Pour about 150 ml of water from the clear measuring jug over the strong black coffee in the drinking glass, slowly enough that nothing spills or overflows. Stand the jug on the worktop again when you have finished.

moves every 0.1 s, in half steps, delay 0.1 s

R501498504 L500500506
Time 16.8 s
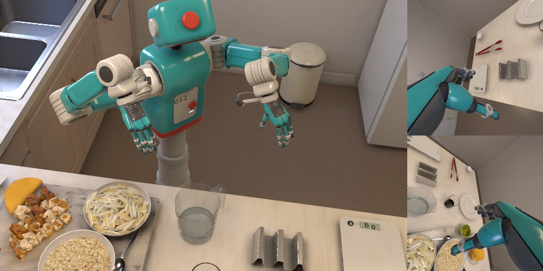C546 R474683425500600500562500421063t510492581i514569582m503570583r492570580l481569568e427684454 L550699447500600500438500579063t510508581i514431582m503430583r492430580l481431568e556686508

Rt505502501i500502499m500501500
Rt524517500i501506497m500506499r500503499
Rt538538491i502516491m500515497r499509497l498503498
Rt534555478i503521486m500522492r498519490l496506496 L500498503
Rt510560468i503519485m500524487r497521487l493511491
Rt493544473m500514491l494510490
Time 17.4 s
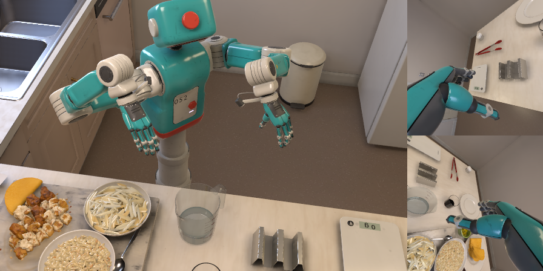C546 R474683425500600500562500421038t553544563i517590569m502592576r490587572l478574564e427684454 L550699447500600500438500579063t510508581i514431582m503430583r492430580l481431568e556686507

Rt486524486i501503497m500508492r499506495l496505495
Ri500497502m500502497l498502497
Rt496502500i499486509m500494504r500497502l499501499
Rt500498502i498471508m501477510r501485508l501494504
Rt501498503i498466501m501463507r502469507l503481507
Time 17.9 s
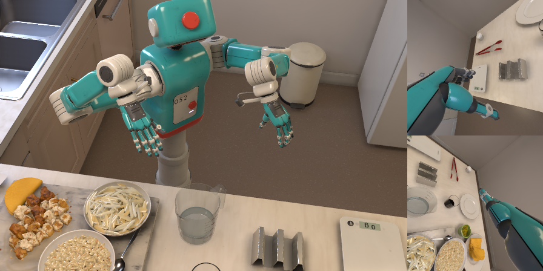C546 R474683425500600500562500421009t539567550i516580574m503591575r489589571l474578560e427684454 L550699447500600500438500579063t510508581i514431582m503430583r492430580l481431568e556686507

Rt502497502i499473495m501465499r502466502l505471503
Rt503498501r501474496l504475498
Rt502498501i500496498
Rm500497498r500495497
Rl500497498
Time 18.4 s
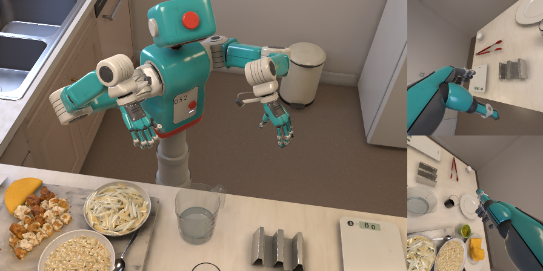C546 R474683425500600500562500421000t542564552i515553569m504556574r491553571l479547562e427684454 L550699447500600500438500579063t510508581i514431582m503430583r492430580l481431568e556686507

R507506507497500503500
R516518512494498505500
R535534520488494508500
R554550529484492512500
R568562535480490516500
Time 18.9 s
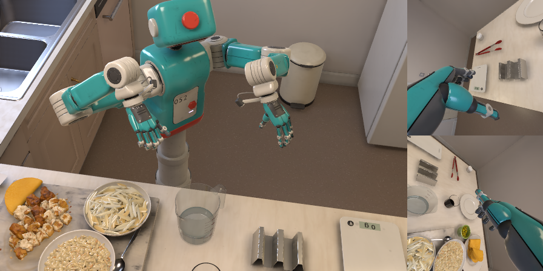C546 R481690428494600493564498423000t542563553i515553569m504556573r491552570l479545560e428685453 L550699447500600500438500579063t510508581i514431582m503430583r492430580l481431568e556686507

R579568539478490517500
R585572542475488520500
R585572542474488522500
R583570543474486522500e594470484
R582570542474486522500
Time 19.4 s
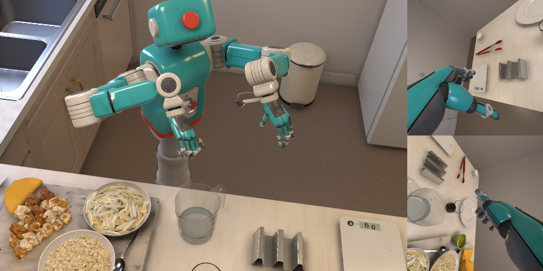C546 R500707436479594472572495430000t542563553i515553569m504556573r491552570l479545560e445680447 L550699447500600500438500579063t510508581i514431582m503430583r492430580l481431568e555686507

R578568540472486523500
R575568537471486521500
R569568534471486521500
R562566530472488523500
R553568525472488523500
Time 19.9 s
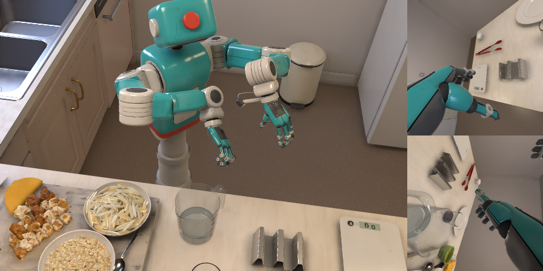C546 R519725444466577446581495441000t542563553i515553569m504556573r491552570l479545560e476680450 L551699447500600500438500579063t510508581i514431582m503430583r492430580l481431568e555686507

R546570520472486523500
R536572516471486524500
R525574510471486524500
R515574502472486520500e546568520
R506574497475486520500e528582507 L497500503
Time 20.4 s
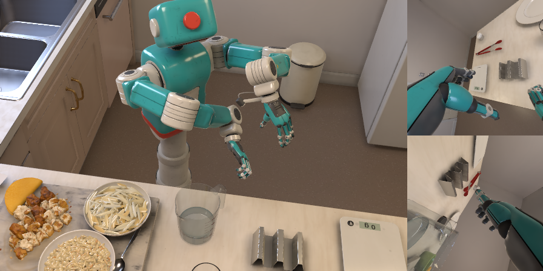C546 R530745447459549423588500453000t542563553i515553569m504556573r491552570l479545560e496694457 L551699447500600500438500579063t510508581i514431582m503430583r492430580l481431568e555686507

R496568493477488519500e514584503
R489560491481490515500e506570503
R489546491485494511500e499552501
R489532494491496508500e494538500
R492518497494498505500
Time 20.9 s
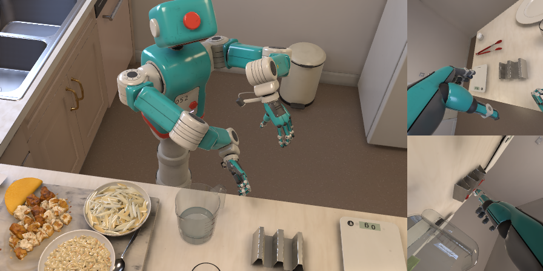C546 R529759445460531414591504459000t543563553i515553569m504556573r491552570l479545560e497710458 L551699447500600500438500579063t510508581i514431582m503430583r492430580l481431568e556686508

R494508500
hold
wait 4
R496498501
hold
R496498501
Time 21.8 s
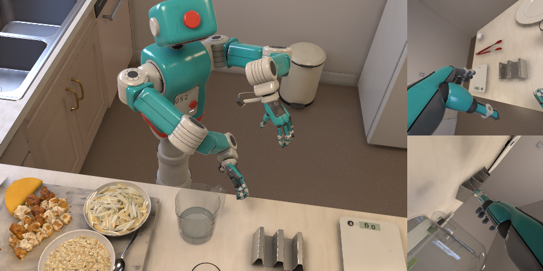C546 R528760444460529413592505460000t543563553i515553569m504556573r491552570l479545560e497711458 L551699447500600500438500579063t510508581i514431582m503430583r492430580l481431568e556686508

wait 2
R497500500
R492506497
R486514491e488514490
R474514481e480514481
R466510472e470508473
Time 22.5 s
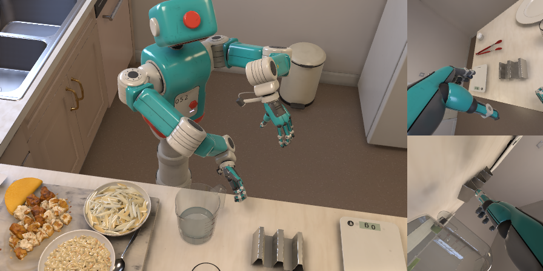C546 R525763441460529413592505460000t543563553i515553569m504556573r491552570l479545560e495713456 L551699447500600500438500579063t510508581i514431582m503430583r492430580l481431568e556686508

R466504472e471502475
R471502478
R479500484
R486498491
hold
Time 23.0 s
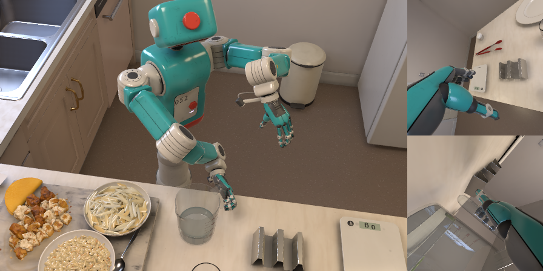C546 R520763436460529413592505460000t543563553i515553569m504556573r491552570l479545560e489713451 L551699447500600500438500579063t510508581i514431582m503430583r492430580l481431568e555686508

hold
R497500500
hold
hold
Ri500491495m500490495r501491495l501493495
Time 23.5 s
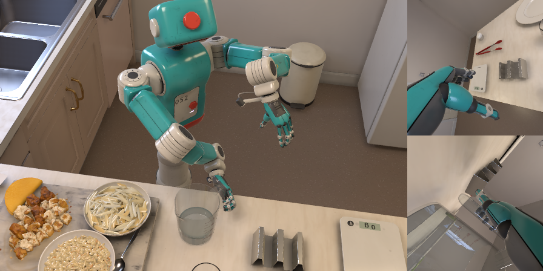C546 R520764436460529413592505460000t543563553i515553569m504555573r491552570l479545560e489713451 L551699447500600500438500579063t510508581i514431582m503430583r492430580l481431568e555686508

hold
Ri499492495m500491495r501492495l501494495
Ri499493494m500492494r500493494l501495495
Ri500494494m500493493r500494493l501495494
Ri500495494m500494493r500494493l500496494
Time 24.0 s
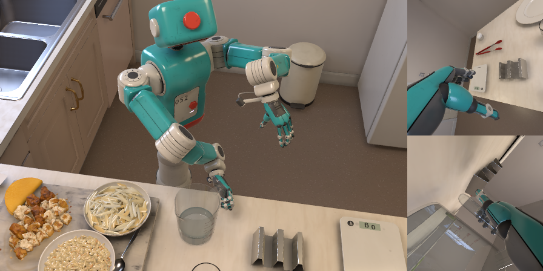C546 R520764436460529413591505460000t542563553i515540560m504540563r492538560l481535551e489713451 L551699447500600500438500579063t510508581i514431582m503430583r492430580l481431568e555686507

Ri500496493m500496493r500495493l500497494
Ri500496493m500496492r500496493l500497494
Ri500496493m500496492r500496493l500497494
Ri500496493m500495492r500496492l500497494
Ri500501501m500496492r500496492l500498494
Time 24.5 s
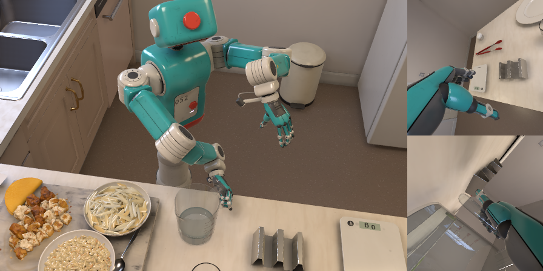C546 R520764436460529413591505460000t543563553i515534551m504534551r492532549l481530542e489713451 L551699447500600500438500579063t510508581i514431582m503430583r492430580l481431568e555686507

Ri500500499m500498497r500498497l500499498
Ri500500499
Rt498501500i500499498m500500499r500500499l500500499
Ri500499497m500500498l500500499
Ri500499496m500500497r500500497
Rt498501500m500500496r500500497l500500499
Ri500499496r500500497
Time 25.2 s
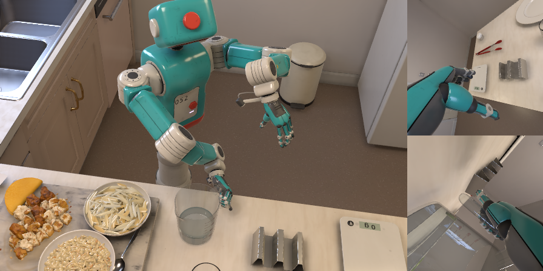C546 R519764436460529413591505460000t541564553i515534551m503532547r492530544l481530539e489713451 L551699447500600500438500579063t510508581i514431582m503430583r492430580l481431568e556686508

Ri500499496m500500496r500500497l500500498
Ri500499496m500500496r500500497
Ri500499496m500500496r500500497
Ri500499496m500500496r500501497l500500498
Ri500499496m500500496r500501497
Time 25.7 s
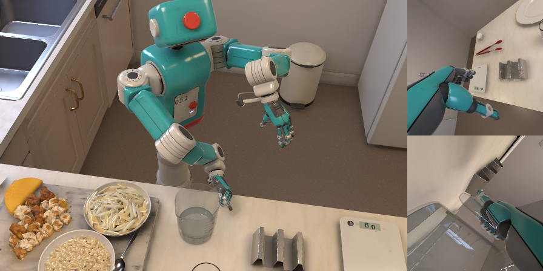C546 R519764436460528413592505460000t540565553i515533549m503531545r492530541l481529537e489713451 L551699447500600500438500579063t510508581i514431582m503430583r492430580l481431568e555686508

Ri500499496
Ri500499496m500500496r500501497
R498494504i500499496
R500488503
R501478501500502500500i500499496m500500496
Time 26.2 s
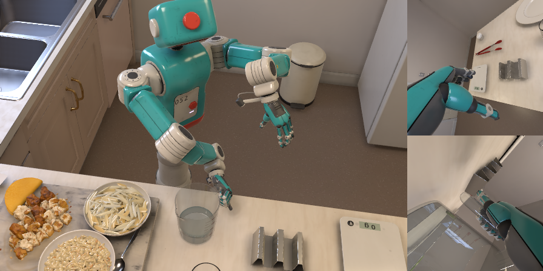C546 R519763436460528413592505460000t540565552i515532547m503531544r492530541l481529537e489712451 L551699447500600500438500579063t510508581i514431582m503430583r492430580l481431568e556686508

R503466500497502503500t502499500i500500496m500500496r500501497l500500498
R507454496494502505500t503498500
R516442494491502508500i500500496r500501498l500500499
R529436490496498504500t502498501
R542438483503494497500m500501496r500501497l500501498
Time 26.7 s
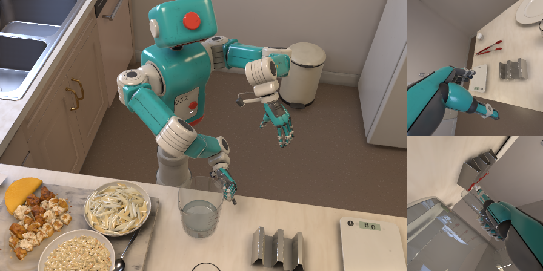C546 R523751434459524412591506459000t541565551i514531546m503530544r492529541l481528537e490703451 L551699447500600500438500579063t510508581i514431582m503430583r492430580l481431568e556686508

R546448476512492489500i500500496
R539458472519492482500
R530466470524494478500
R524472470524494478500
R524476467524494478500i501500496m500501496r499501496
